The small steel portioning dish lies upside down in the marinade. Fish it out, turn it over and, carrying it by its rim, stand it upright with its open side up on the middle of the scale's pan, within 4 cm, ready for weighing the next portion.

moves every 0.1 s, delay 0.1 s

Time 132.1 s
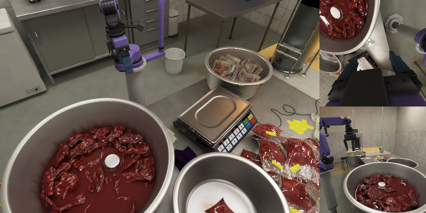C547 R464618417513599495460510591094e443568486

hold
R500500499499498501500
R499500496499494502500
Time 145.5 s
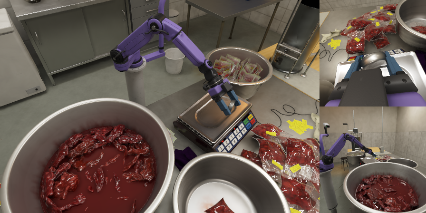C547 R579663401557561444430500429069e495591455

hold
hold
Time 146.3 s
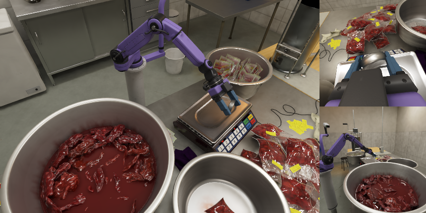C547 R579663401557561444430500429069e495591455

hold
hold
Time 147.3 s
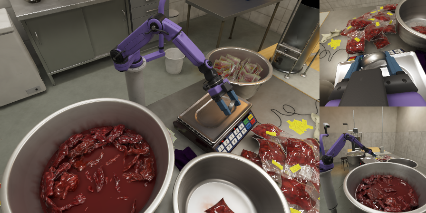C547 R579663401557561444430500429069e495591455

hold
hold
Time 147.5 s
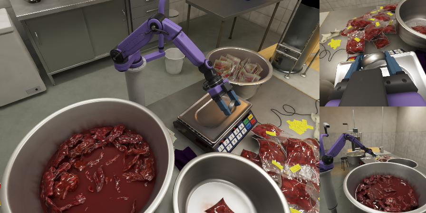C547 R579663401557561444430500429069e495591455

hold
hold
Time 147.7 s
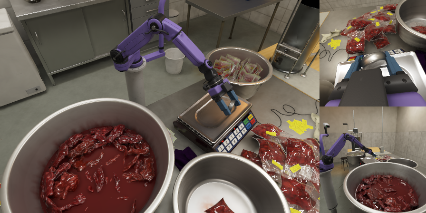C547 R579663401557561444430500429069e495591455

hold
hold
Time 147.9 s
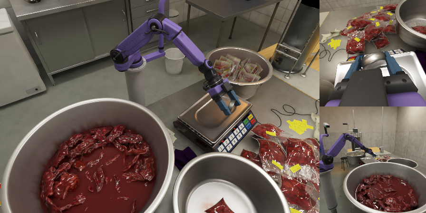C547 R579663401557561444430500429069e495591455

hold
hold
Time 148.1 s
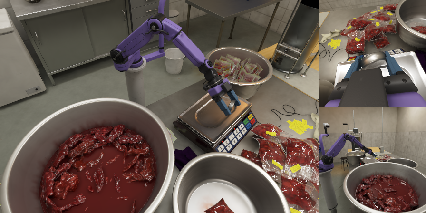C547 R579663401557561444430500429069e495591455

hold
hold
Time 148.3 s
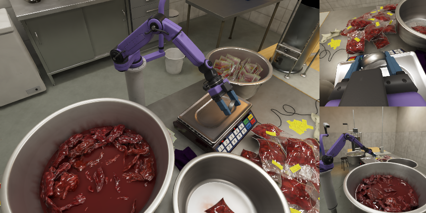C547 R579663401557561444430500429069e495591455

hold
hold
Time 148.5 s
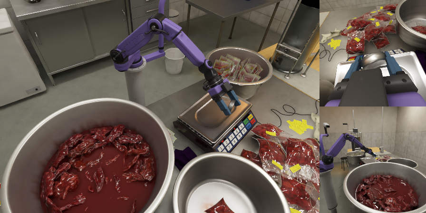C547 R579663401557561444430500429069e495591455

hold
hold
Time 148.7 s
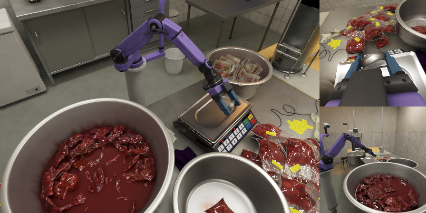C547 R579663401557561444430500429069e495591455

hold
hold
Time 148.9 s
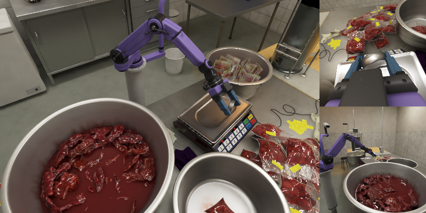C547 R579663401557561444430500429069e495591455

hold
hold
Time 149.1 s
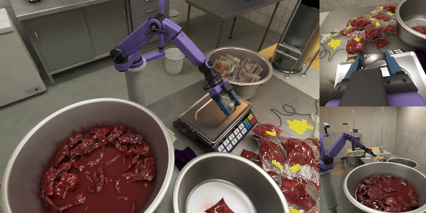C547 R579663401557561444430500429069e495591455

hold
hold
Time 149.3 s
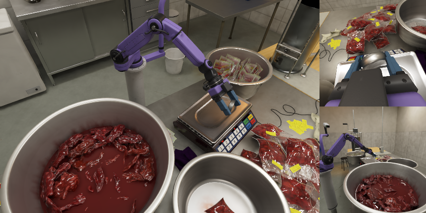C547 R579663401557561444430500429069e495591455

hold
hold
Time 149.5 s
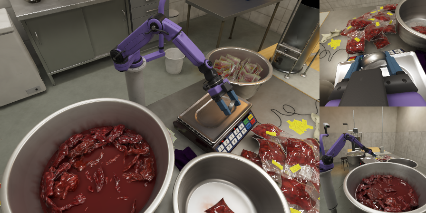C547 R579663401557561444430500429069e495591455

hold
hold
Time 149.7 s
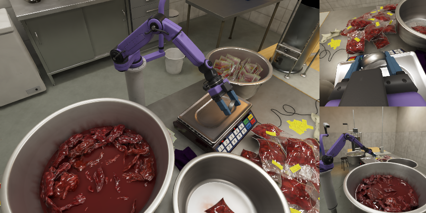C547 R579663401557561444430500429069e495591455

R503511498
R506521496
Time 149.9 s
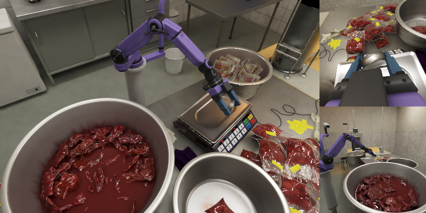C547 R579663400557561444430500429069e495593454

R504520498
R500514500
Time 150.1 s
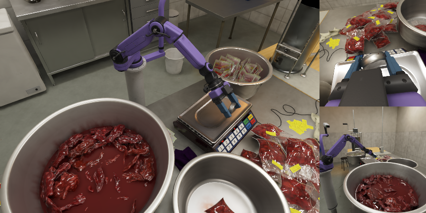C547 R580669400556561444430500429069e497597454

R498509502
R497506503
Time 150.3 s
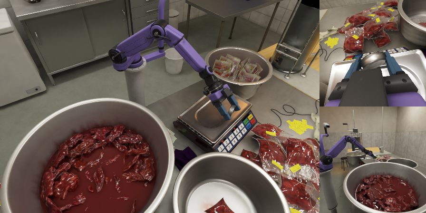C547 R580671400557561444430500429069e497598454

R495504504
R494503506e497498503
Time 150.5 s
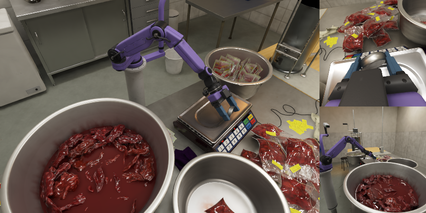C547 R579673401557561444430500429069e496599454

R492502508500500500497e496495504
R492502509e495496505
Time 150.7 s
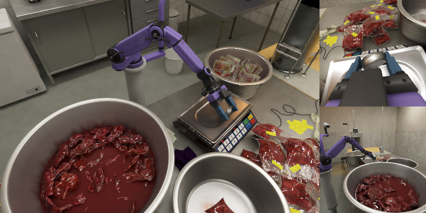C547 R578673402557560444430500429069e495598455

R491502508500500500497e494497505
R491502509500500499497e494496505
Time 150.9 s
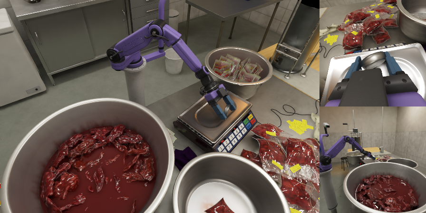C547 R576673404557560444430500429068e494597456

R491502509499500499497e495496505
R492502509499500499497e496497505
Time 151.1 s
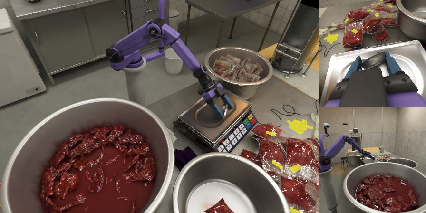C547 R574674406557560444430500429068e493596457

R492503507499500499497e497497504
R492504507499500499500e499497503
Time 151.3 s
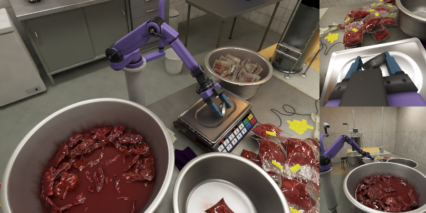C547 R572674408558559443430500429068e492596458

R493505508498500499500e500498503
R494505507499500499500e501499503
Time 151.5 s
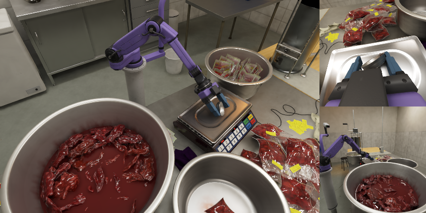C547 R570675409558557442430500429068e492595459

R497504504500500499497e501500501
R500501501500500500497
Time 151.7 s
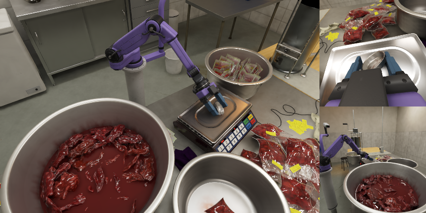C547 R569676411559556442430500429067e492595460

R500501501500500500497
R500501500
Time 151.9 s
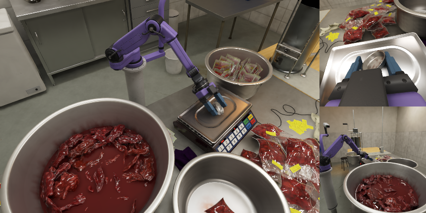C547 R569676411559556442430500429067e492595460

R500501500500500500497
hold
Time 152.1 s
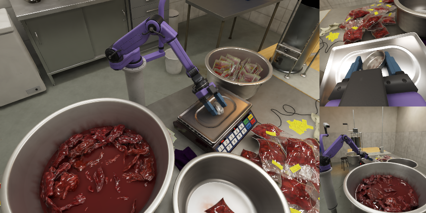C547 R569676411559556442430500429067e492595460

hold
R498502500
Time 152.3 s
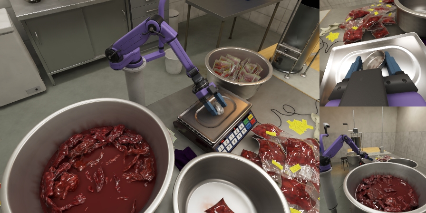C547 R569676411559556442430500429067e492595460

R496502500500500501504
R496502500
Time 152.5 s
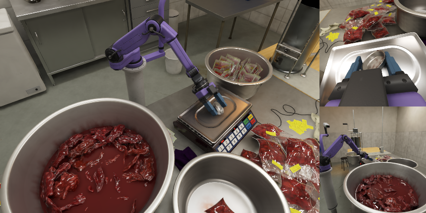C547 R568676411559556442430500429067e491595460

R498501499500500500522
hold
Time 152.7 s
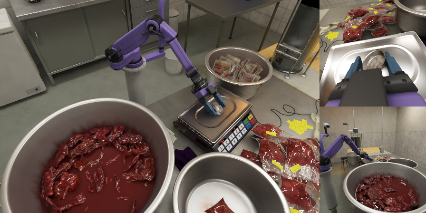C547 R568677411559556442430500429085e491595460

R501498500500500500505
R501495500e501494499
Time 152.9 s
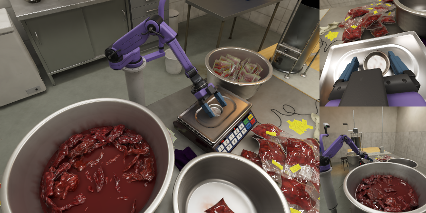C547 R568677411559556442430500429094e491595460

R499491500e500489499
R498483502502500501500e497481500
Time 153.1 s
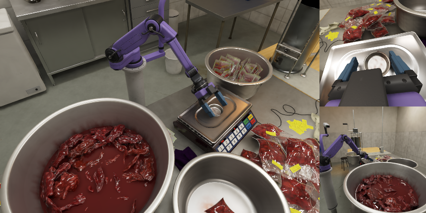C547 R568675411559556442430500429094e491593459

R496476504504500503500e493475502
R493473506505500506500
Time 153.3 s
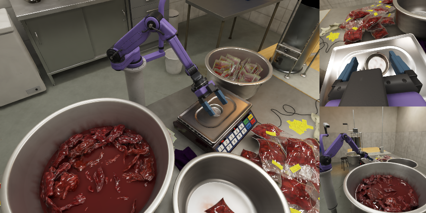C547 R567671411558558443430500429094e490587460

R491473508507500508500
R492477509507500507500
